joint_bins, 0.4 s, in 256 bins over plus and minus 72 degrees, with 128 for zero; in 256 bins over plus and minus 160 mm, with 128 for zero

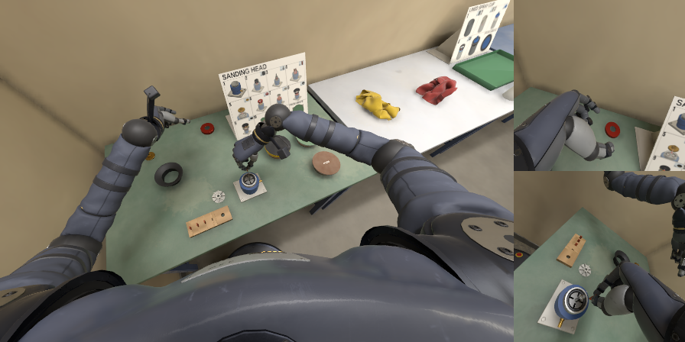R joints 52 32 -68 102 83 -67 -41, 432 -19 152, 0 0 -100, -16 99 0, 0, tips 15 41 124, 16 54 126, 6 45 63, -10 43 56, -22 42 51. L joints 25 34 -28 110 10 -66 100, 628 201 242, 53 -53 -66, -71 -71 0, 40, tips 15 -9 124, 15 -84 125, 6 -43 74, -10 -40 66, -21 -39 60. Torso joints 856. Base. Camera 115 -10 690, 48 -7 -87, -14 -99 0

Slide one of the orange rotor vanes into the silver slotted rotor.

125 128 127 126 126 131 125 0 128 128 128 128 128 128 128 128 128 128 128 128 128 128 128 128 128 128 128 128 128 128 105 128 128 128 128 128 128 128 128 128 128 128 128 128 128 128 128 128 128 128
